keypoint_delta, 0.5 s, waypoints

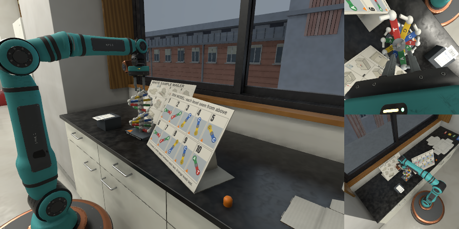R -180 169 1079, 2 98 -17, -99 0 -16, 32. Base. Camera 1231, 0 28 96, 100 1 0

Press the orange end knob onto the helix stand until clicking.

R505446479501499501501499501
